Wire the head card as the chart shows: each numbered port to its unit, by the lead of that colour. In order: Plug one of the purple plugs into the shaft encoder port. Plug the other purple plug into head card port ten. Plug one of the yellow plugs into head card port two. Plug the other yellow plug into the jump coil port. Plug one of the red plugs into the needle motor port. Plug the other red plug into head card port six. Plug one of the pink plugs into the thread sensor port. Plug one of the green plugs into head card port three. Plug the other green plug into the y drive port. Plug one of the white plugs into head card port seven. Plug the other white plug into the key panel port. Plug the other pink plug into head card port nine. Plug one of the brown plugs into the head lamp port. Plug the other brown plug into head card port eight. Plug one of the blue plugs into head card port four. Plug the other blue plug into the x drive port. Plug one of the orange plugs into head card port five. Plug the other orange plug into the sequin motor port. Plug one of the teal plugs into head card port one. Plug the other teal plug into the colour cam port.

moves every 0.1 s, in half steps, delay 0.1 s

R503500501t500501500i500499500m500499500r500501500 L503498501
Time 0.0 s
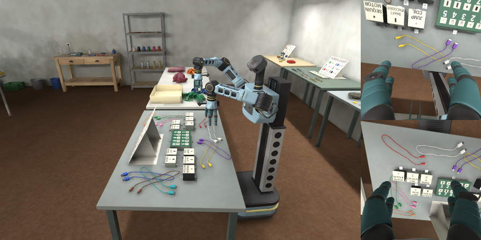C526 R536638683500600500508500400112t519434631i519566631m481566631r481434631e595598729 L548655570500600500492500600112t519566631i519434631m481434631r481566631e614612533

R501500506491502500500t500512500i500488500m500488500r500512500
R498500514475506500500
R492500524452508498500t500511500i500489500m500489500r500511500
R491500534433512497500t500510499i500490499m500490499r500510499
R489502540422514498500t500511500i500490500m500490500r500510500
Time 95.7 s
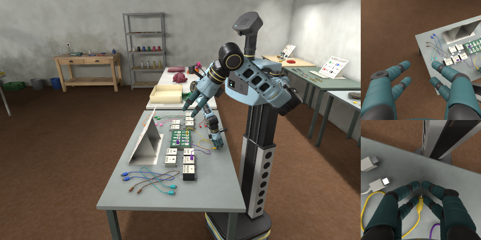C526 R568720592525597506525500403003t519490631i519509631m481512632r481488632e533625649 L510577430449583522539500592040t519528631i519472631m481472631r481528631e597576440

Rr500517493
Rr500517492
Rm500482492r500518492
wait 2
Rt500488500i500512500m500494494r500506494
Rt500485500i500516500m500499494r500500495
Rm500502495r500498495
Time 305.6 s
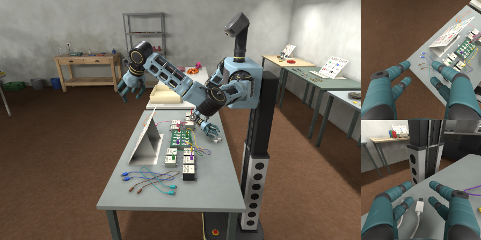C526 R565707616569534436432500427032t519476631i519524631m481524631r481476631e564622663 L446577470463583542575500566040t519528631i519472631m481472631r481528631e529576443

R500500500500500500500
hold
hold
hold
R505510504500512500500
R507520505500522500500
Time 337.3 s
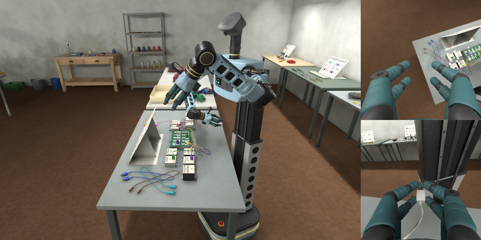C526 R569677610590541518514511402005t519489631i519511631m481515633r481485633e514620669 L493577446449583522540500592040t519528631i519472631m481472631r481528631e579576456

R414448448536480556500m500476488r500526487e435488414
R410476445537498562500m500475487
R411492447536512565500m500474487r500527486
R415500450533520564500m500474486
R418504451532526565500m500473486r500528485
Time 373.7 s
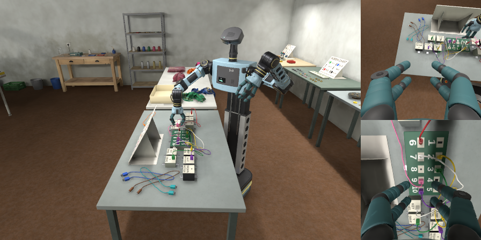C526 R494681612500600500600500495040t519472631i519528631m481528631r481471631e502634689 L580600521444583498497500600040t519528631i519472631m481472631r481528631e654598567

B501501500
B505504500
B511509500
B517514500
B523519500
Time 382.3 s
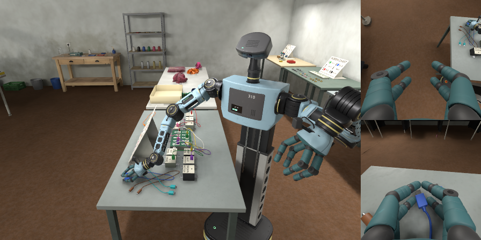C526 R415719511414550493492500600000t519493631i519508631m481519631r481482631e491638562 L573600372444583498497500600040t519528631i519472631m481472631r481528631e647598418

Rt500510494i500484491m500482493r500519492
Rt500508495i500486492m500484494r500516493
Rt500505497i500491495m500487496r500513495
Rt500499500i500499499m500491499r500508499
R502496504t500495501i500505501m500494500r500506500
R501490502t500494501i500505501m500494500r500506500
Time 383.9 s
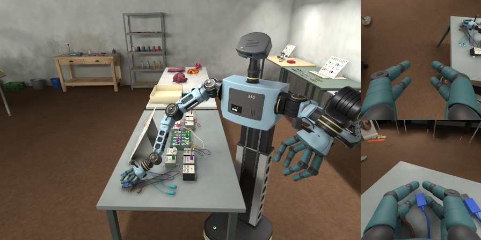C526 R417718496420550468463500593005t519490631i519510631m481516633r481484633e491637561 L573600372444583498497500600040t519528631i519472631m481472631r481528631e647598418

Rm500483493r500519492
Rm500482492r500520491
Rm500481492
Rm500480491r500521490
Rm500479491r500522490
Rm500478490r500523489
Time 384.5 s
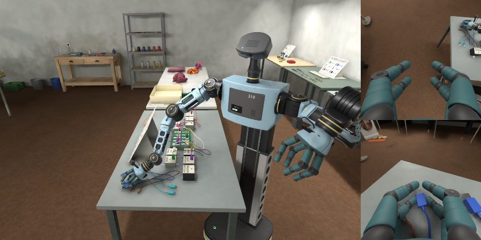C526 R417718496420550468463500593004t519490631i519510631m481516633r481484633e491638561 L573600372444583498497500600040t519528631i519472631m481472631r481528631e647598418

Rt500488500i500512500m500490492r500511491
Rt500482500i500518500m500497493r500504492
Rm500499493r500502493
Rm500501495r500500495
Rm500502498r500498498
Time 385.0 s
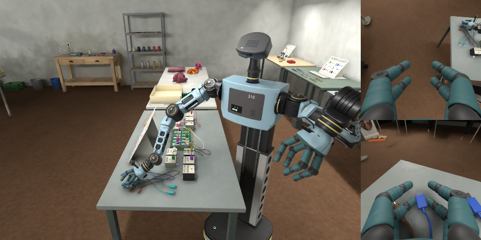C526 R417719496420550468463500593033t519475631i519524631m481517629r481483628e491638561 L573600372444583498497500600040t519528631i519472631m481472631r481528631e647598418

Rm500504500r500496500
Rm500505501r500494501
Rm500507503r500492504
Rm500507504r500492504
hold
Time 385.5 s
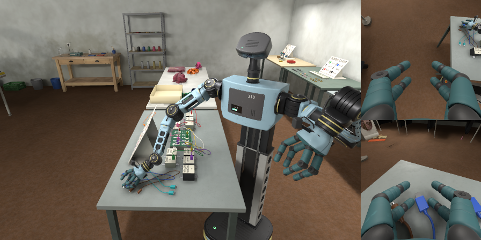C526 R417719496420550468463500593040t519472631i519528631m481523628r481478627e491638561 L573600372444583498497500600040t519528631i519472631m481472631r481528631e647598418

Rm500503502r500496502
Rr500497502
hold
R501492502
R502478504498498501500
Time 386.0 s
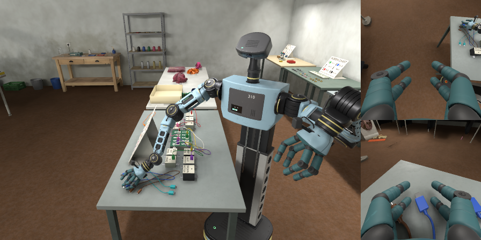C526 R417719496420550468463500593040t519472631i519528631m481528631r481472631e491638561 L573600372444583498497500600040t519528631i519472631m481472631r481528631e647598418

R500456504
R502428504r500501499
R502424504e473450534
R501442502500500500500
hold
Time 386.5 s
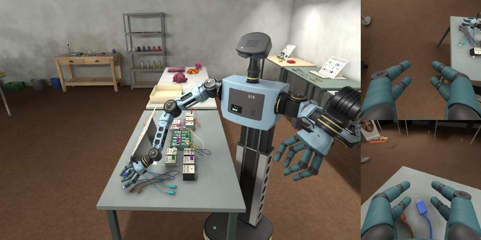C526 R417710496420550467462500593040t519472631i519528631m481528631r481472631e487632567 L573600372444583498497500600040t519528631i519472631m481472631r481528631e647598418

hold
hold
hold
R501474502
R501446502
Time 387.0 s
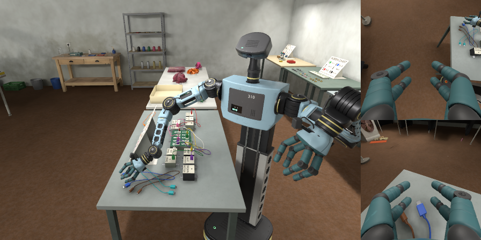C526 R417706496420550467462500593040t519472631i519528631m481528631r481472631e486629568 L573600372444583498497500600040t519528631i519472631m481472631r481528631e647598418

R501410502
R501386502
R501368502
R499362503
R500360500e493432542
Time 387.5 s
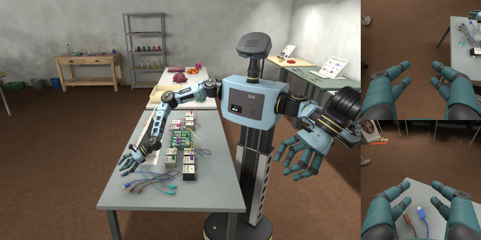C526 R417689496420550467462500593040t519472631i519528631m481528631r481472631e483620575 L573600372444583498497500600040t519528631i519472631m481472631r481528631e647598418

R500362500e491422525
R500378500e490414512
R499402503e494420505 Le496500500
R500438504e496446502
hold
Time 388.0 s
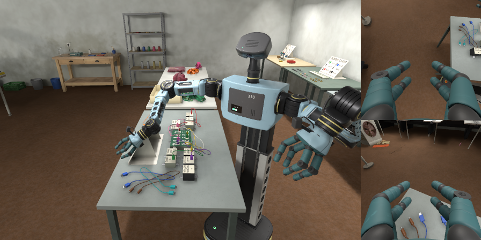C526 R417663496420550467462500592040t519472631i519528631m481528631r481472631e482605582 L573600372444583498496500600040t519528631i519472631m481472631r481528631e647598418

hold
hold
hold
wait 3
R504498500
hold
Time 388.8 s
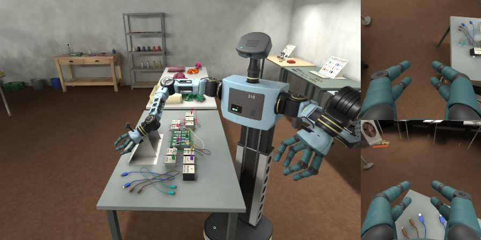C526 R417660496420550467462500592040t519472631i519528631m481528631r481472631e482601582 L573600372444583498497500600040t519528631i519472631m481472631r481528631e647599418

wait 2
R501498502
R503498501
R504496498495504498500
R505496493487506496500
R507496487477512491500
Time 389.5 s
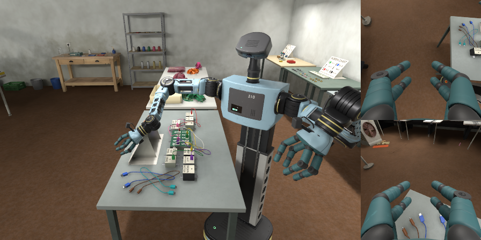C526 R417659496420550467462501593040t519472631i519528631m481528631r481472631e482601582 L573600372444583498497500600040t519528631i519472631m481472631r481528631e647599418

R508496485468516487500
R512496480459520483500
R515494476449524479500
R516492471441528477500
R517492468433532472500
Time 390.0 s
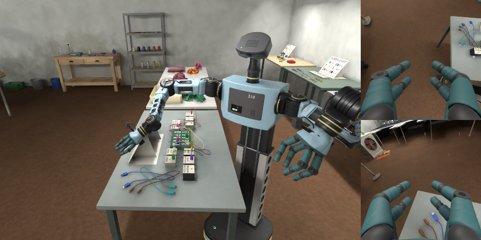C526 R419659492421549465474525593040t519472631i519528631m481528631r481472631e481603581 L573600372444583498497500600040t519528631i519472631m481472631r481528631e647599418

R520492465427536468500
R521490462418540464500
R523490461411544459500
R524490460403548453500
R524490460398552447500
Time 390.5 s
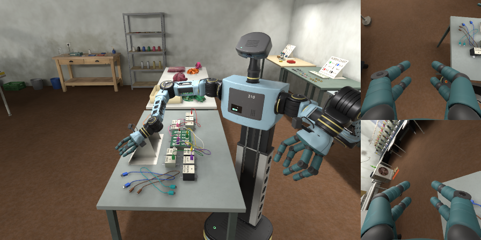C526 R423657485422548460508572569040t519472631i519528631m481528631r481472631e481606578 L573600372444583498497500600040t519528631i519472631m481472631r481528631e647599418

R525488462393554443500
R523488466389558439500
R522488468385560436500
R520488469383564432500
R517488476379566428500
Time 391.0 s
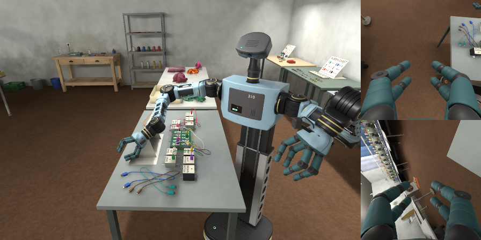C526 R428655476424547454556583493040t519472631i519528631m481528631r481472631e482612576 L573600372444583498497500600040t519528631i519472631m481472631r481528631e647599418

R514490479377568424500
R510492485376570423500
R507492492375572421500
R502494499375574421500
R498494505375576421500
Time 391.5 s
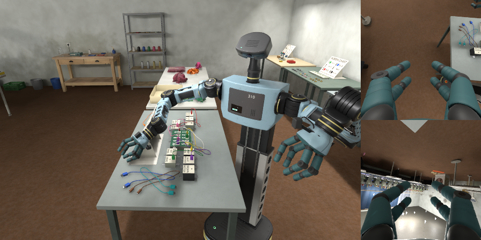C526 R430653472426546451558506419040t519472631i519528631m481528631r481472631e483620575 L573600372444583498497500600040t519528631i519472631m481472631r481528631e647599418

R492498511378576422500
R489500517379576423500
R485502524381576424500e518542504
R484504529385576427500e519538506
R482506534389576430500e519536506
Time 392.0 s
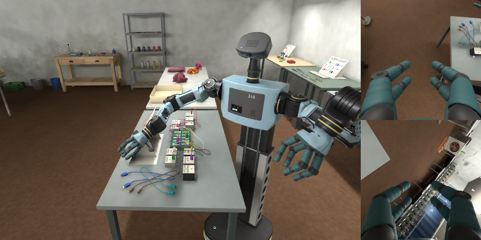C526 R429653474425545452492421439040t519472631i519528631m481528631r481472631e487629575 L573600372444583498497500600040t519528631i519472631m481472631r481528631e647599418

R480508540393574434500e520534508
R478510543398572438500e521534509
R477510546403570445500e521532509
R477512546410568448500e520530508
R478514548417564453500e520526508
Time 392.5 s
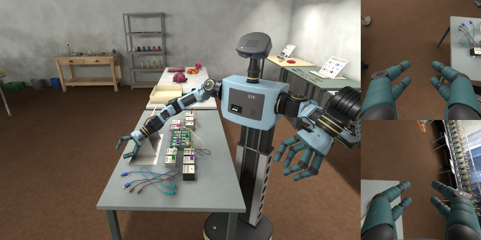C526 R424655481423547456440423523040t519472631i519528631m481528631r481472631e491636578 L573600372444583498497500600040t519528631i519472631m481472631r481528631e647599418

R479514547422560459500e518524509
R483514545431554464500e518522509
R484512542439548469500e515520508
R486510539448542473500e514516506
R489510535455538478500e512514505
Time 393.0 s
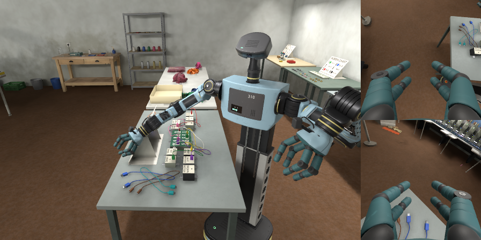C526 R420658490421549463445470578040t519472631i519528631m481528631r481472631e494640580 L573600372444583498497500600040t519528631i519472631m481472631r481528631e647599418

R491508530464530483500e510512502
R494506523473524487500e507510501
R495502516482516491500e504506498
hold
hold
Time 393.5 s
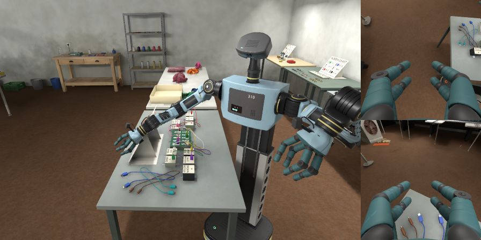C526 R417659496420550467461498592040t519472631i519528631m481528631r481472631e496643582 L573600372444583498497500600040t519528631i519472631m481472631r481528631e646599418

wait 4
R502500504
hold
hold
hold
R507476501509492500500
R515450499521482501500
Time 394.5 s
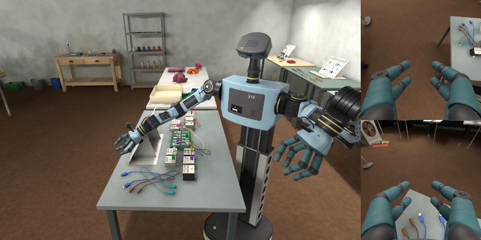C526 R417660496420550467462500592040t519472631i519528631m481528631r481472631e496643582 L573600372444583498497500600040t519528631i519472631m481472631r481528631e646599418

R523424497535470498500
R527410495546460494500
R533408494553452486500
R537410494554448478500
R542416494550444470500
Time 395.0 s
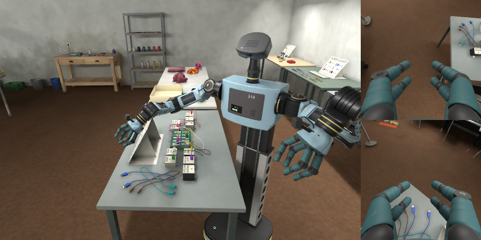C526 R422645495430563465441478578040t519472631i519528631m481528631r481472631e491634582 L573600372444583498496500600040t519528631i519472631m481472631r481528631e647599418

R546420496542440464500
R546422498533438460500
R547420500523436458500
R544410502512434458500
R539398505501432459500
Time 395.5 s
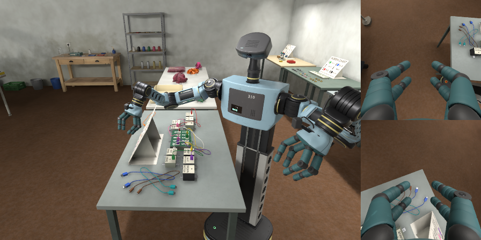C526 R431629494464585462411480540040t519472631i519528631m481528631r481472631e484623574 L573600372444583498496500600040t519528631i519472631m481472631r481528631e647599418

R537382506489432465500e482434448
R535370507479436473500e485422467
R531378508476452485500e487424489
R527398508479470495500e494442505
R517434507
